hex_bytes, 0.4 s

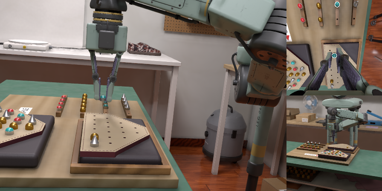R -76 150 690, 0 100 1, 99 0 11, 13. Camera 258, 2 21 98, 100 -9 0

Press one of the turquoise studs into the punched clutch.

3FF7A180A800800800FEF
